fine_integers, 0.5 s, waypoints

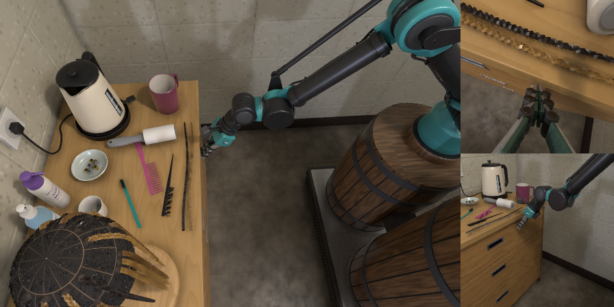R 229 793 130, -10 54 -84, 99 17 -1, 0. Camera -279 744 1021, 49 -5 -87, -7 -100 1
22943,79269,13045,-17118,-20238,-5027,0

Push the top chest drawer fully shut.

22986,77169,14473,-16928,-20063,-5310,4000
